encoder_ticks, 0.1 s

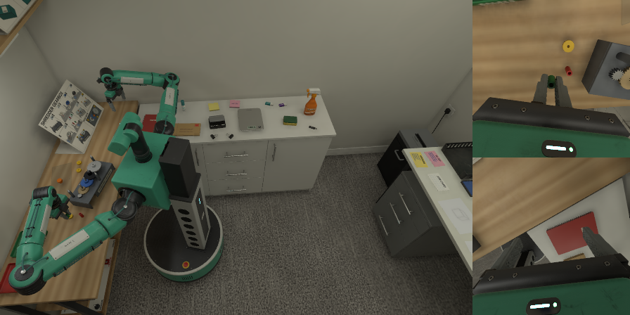R joints 114 79 -90 111 -77 110 -142, 457 -462 215, 1 0 -100, -8 -100 0, 110. L joints 115 63 -106 131 102 -87 66, 423 268 107, 0 0 -100, 1 -100 0, 14. Torso joints 519. Base. Camera -553 720 1406, 13 -60 -79, -98 -20 0
3350,2948,1028,3307,1175,3305,437,110,3359,2767,839,3539,3212,1054,2802,14,519,0,0,2048

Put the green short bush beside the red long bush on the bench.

3349,2948,1027,3307,1175,3304,437,110,3311,2773,783,3551,3128,1114,2808,0,519,0,0,2048
